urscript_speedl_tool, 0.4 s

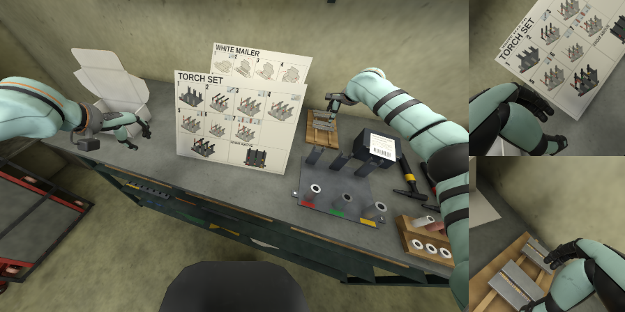R 398 399 542, 0 100 1, 32 -1 95, 65, tips 12 1 105, 18 78 105, 3 78 105. L -260 311 305, 3 100 8, -42 8 -90, 32, tips 13 -17 105, 18 -61 106, 3 -61 105. Base. Head 0 43. Camera 488, 0 78 63, 100 0 0

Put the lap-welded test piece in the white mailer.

speedl(in_tool([-0.002, 0.012, 0.059, 0.01, 0.00, 0.00]), a=5) # right
rq_move(47) # right
set_thumb([0.000, 0.000, 0.000]) # right
set_index([0.000, 0.000, 0.000]) # right
set_middle([0.000, 0.000, 0.000]) # right
speedl(in_tool([0.000, 0.000, 0.000, 0.00, 0.00, 0.00]), a=5) # left
rq_move(156) # left
set_thumb([0.000, 0.000, 0.000]) # left
set_index([0.000, 0.000, 0.000]) # left
set_middle([0.000, 0.000, 0.000]) # left
set_base([0.000, 0.000, 0.000])
set_head([0.00, 0.00])
